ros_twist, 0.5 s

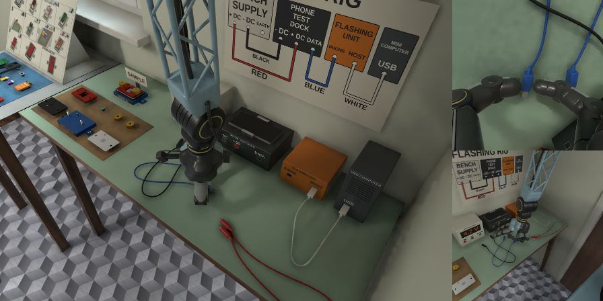R 602 -38 18, 13 12 -98, 70 69 17, 14, tips 0 -20 158, 30 124 157, 0 18 160, -30 124 157. Camera 248 -457 676, 52 50 -69, 71 -70 3

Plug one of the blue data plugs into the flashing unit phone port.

twist: {linear: {x: 0.008, y: 0.011, z: 0.001}, angular: {x: 0.00, y: 0.00, z: -0.30}}
gripper: {position: 0.014}
thumb: {thumb_x: 0.000, thumb_y: 0.000, thumb_z: 0.000}
index: {index_x: 0.000, index_y: 0.000, index_z: 0.000}
middle: {middle_x: 0.000, middle_y: 0.000, middle_z: 0.000}
ring: {ring_x: 0.000, ring_y: 0.000, ring_z: 0.000}
